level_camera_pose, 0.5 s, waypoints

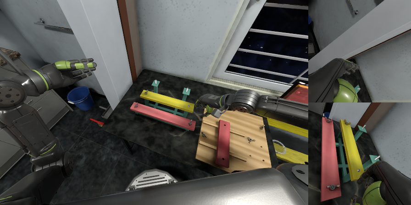R 242 499 328, 0 100 1, -50 -1 86, 17, tips 15 25 124, 15 69 126, 6 44 74, -10 40 66, -21 39 60. L -217 230 352, 87 11 49, 49 -40 -78, 96, tips 15 12 123, 21 -106 124, 4 -106 125, -13 -107 122, -28 -104 102. Base. Head -8 52. Camera 663, 0 79 61, 100 0 0
R561625332500600501450499586017t500500500i500500500m500500500r500500500l500500500 L446558338587511549549460422096t500500500i500500500m500500500r500500500l500500500 B500500500 E500500

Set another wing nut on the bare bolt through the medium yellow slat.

R567637322499600501411499545016i500500499l499500499 L446558338587511549548460422096
